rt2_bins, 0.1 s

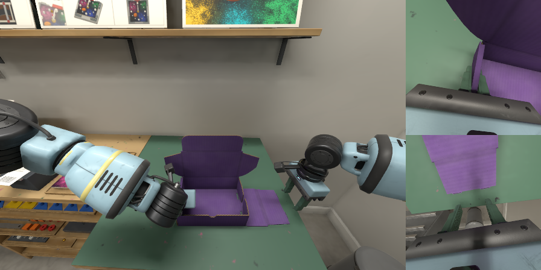R 496 -292 45, 0 2 -100, 100 9 0, 53. L 502 91 26, 60 2 -80, 4 -100 1, 9. Base. Head 2 34. Camera 209 3 486, 83 3 -55, 4 -100 0

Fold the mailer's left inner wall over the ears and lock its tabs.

0 129 128 128 128 128 128 132 128 128 128 128 128 128 255 128 128 128 128 128
